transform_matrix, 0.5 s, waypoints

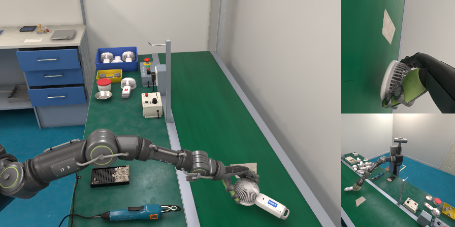R 444 -740 68, -15 -68 -72, 95 -29 8, 83, tips 16 3 114, 26 102 109, 7 103 113, -12 97 111, -29 95 92. Camera -324 -798 856, 77 33 -55, 40 -92 0
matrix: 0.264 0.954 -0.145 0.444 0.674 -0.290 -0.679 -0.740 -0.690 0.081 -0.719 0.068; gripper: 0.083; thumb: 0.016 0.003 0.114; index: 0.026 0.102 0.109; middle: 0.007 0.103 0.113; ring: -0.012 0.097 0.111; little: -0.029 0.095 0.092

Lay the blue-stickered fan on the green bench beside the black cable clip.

matrix: 0.189 0.980 -0.066 0.457 0.698 -0.181 -0.693 -0.662 -0.691 0.084 -0.718 0.092; gripper: 0.068; thumb: 0.018 0.029 0.113; index: 0.023 0.091 0.112; middle: 0.006 0.098 0.114; ring: -0.010 0.100 0.110
